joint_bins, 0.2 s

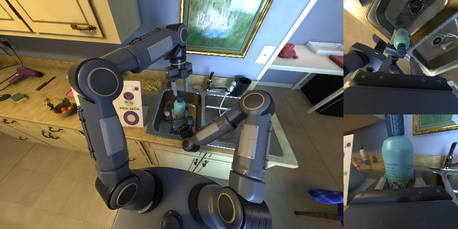R joints -3 64 28 129 -2 -90 136, 483 47 1050, 92 40 0, 40 -92 0, 60. L joints -24 35 3 63 -6 97 -111, 472 43 1211, -20 -17 -97, 64 -77 0, 51. Torso joints 580. Base. Head 10 53. Camera 47 13 1585, 59 10 -80, 17 -99 0

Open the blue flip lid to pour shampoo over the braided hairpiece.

128 127 128 128 129 129 128 116 128 128 128 129 128 128 129 117 128 128 128 128 128 128
